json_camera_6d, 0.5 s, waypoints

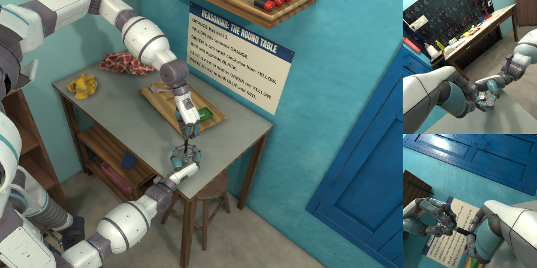R -61 46 1345, -4 -87 49, 100 0 8, 0, tips 24 43 134, 27 69 136, 8 56 79. L -60 -1 1295, -7 69 72, -63 -60 50, 0, tips 22 -47 153, 34 -67 155, 9 -66 154. Base. Camera 1110, 8 -69 -72
{"right": {"position": [-0.061, 0.046, 1.345], "rotation": [0.072, -0.491, -0.868, 0.997, -0.002, 0.083], "gripper": 0.000, "thumb": [0.024, 0.043, 0.134], "index": [0.027, 0.069, 0.136], "middle": [0.008, 0.056, 0.079]}, "left": {"position": [-0.060, -0.001, 1.295], "rotation": [-0.775, 0.418, -0.474, -0.628, -0.596, 0.500], "gripper": 0.000, "thumb": [0.022, -0.047, 0.153], "index": [0.034, -0.067, 0.155], "middle": [0.009, -0.066, 0.154]}, "base": [0.000, 0.000, 0.000]}

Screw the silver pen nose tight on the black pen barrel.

{"right": {"position": [-0.062, 0.046, 1.345], "rotation": [0.072, -0.491, -0.868, 0.996, -0.003, 0.084], "gripper": 0.000, "thumb": [0.026, 0.053, 0.129], "index": [0.029, 0.057, 0.129], "middle": [0.008, 0.056, 0.079]}, "left": {"position": [-0.057, -0.001, 1.295], "rotation": [-0.997, -0.047, -0.063, -0.010, -0.723, 0.691], "gripper": 0.000, "thumb": [0.022, -0.054, 0.150], "index": [0.032, -0.061, 0.153], "middle": [0.008, -0.064, 0.153]}, "base": [0.000, 0.000, 0.000]}
